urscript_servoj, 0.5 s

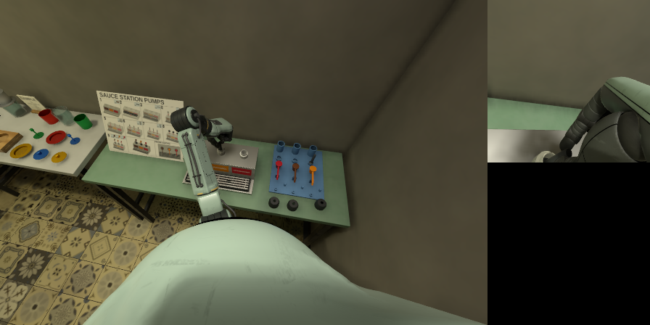R joints -12 25 102 -35 -106 49, 660 13 183, 0 -1 -100, 60 -80 1, 2, tips 19 40 149, 22 69 150, 8 54 76, -13 51 68. Torso joints 637. Base. Head -8 56. Camera 100 -10 845, 55 -8 -83, -14 -99 0
servoj([-0.2047, 0.4306, 1.7808, -0.6102, -1.8434, 0.8556])
rq_move(250)
set_thumb([0.019, 0.040, 0.149])
set_index([0.022, 0.069, 0.150])
set_middle([0.008, 0.054, 0.076])
set_ring([-0.013, 0.051, 0.068])
set_torso([0.637])
set_base([0.000, 0.000, 0.0000])
set_head([-0.1411, 0.9767])

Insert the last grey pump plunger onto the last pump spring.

rq_move(231)
set_thumb([0.019, 0.035, 0.149])
set_index([0.021, 0.076, 0.150])
set_middle([0.008, 0.051, 0.081])
set_ring([-0.013, 0.050, 0.074])
set_base([0.000, 0.000, 0.0003])
